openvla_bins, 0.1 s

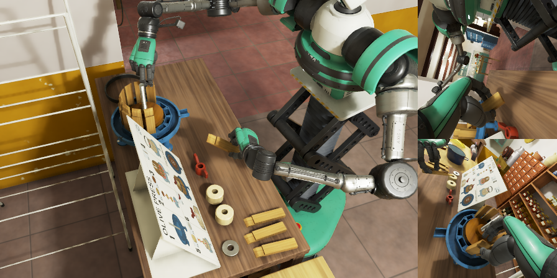R -195 -198 1279, -3 68 73, -18 72 -67, 20, tips 14 29 124, 24 64 125, 6 65 125, -10 40 59, -22 40 53. L 77 28 1188, -53 24 82, -26 87 -42, 24, tips 16 -26 124, 23 -66 125, 7 -65 125, -10 -42 56, -22 -42 51. Base. Camera 1018, 2 -67 -74

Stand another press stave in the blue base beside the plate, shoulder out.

135 126 118 124 123 117 59 128 128 128 128 128 128 128 128 128 128 127 128 129 127 130 120 116 130 134 124 146 25 128 128 128 128 128 128 128 128 128 128 128 128 128 128 128 128 128 128
